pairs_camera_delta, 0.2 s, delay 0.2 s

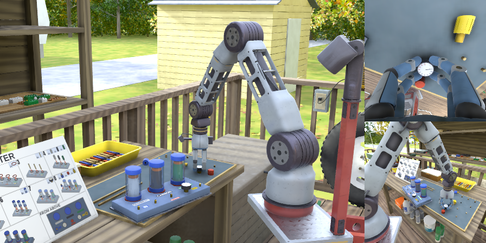R 72 192 1851, -1 97 25, 4 -25 97, 15, tips 18 -15 146, 18 16 147, -18 16 146, -18 -15 146. Base. Camera 670, 1 -97 -24

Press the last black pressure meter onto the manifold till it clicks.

position x=-2 y=-14 z=-9 rotation rx=+0.0 ry=-3.1 rz=-0.8 grip=-15 thumb thumb_x=+0 thumb_y=+25 thumb_z=-13 index index_x=+0 index_y=-35 index_z=-19 middle middle_x=+0 middle_y=-34 middle_z=-19 ring ring_x=+0 ring_y=+34 ring_z=-19 | base forward=+0 left=+0 turn_left=+0.0
